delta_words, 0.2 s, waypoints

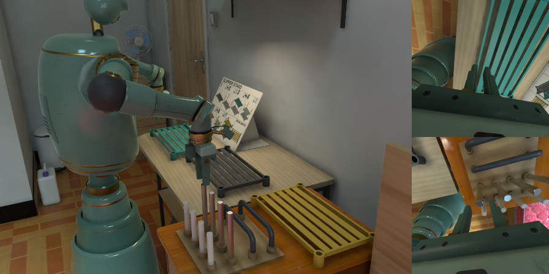R -33 525 1042, 0 100 -1, 39 -1 -92, 38. L -250 559 1777, 1 100 0, 92 -1 38, 14. Base. Camera 714, -2 35 94, 100 5 0

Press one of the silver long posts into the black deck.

R right 1 down 35 away 1 tipaway 0 L right 1 B500500500
